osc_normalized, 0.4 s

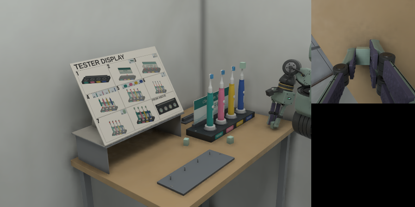R 481 -281 882, 14 22 -96, 86 -52 0, 18. Base. Camera -83 1053 1442, 66 -69 -31, -73 -68 -4

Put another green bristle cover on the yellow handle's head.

[0.121, 0.048, 0.479, 0.007, -0.056, -0.213, 1.00, 0.000, 0.000, 0.000]
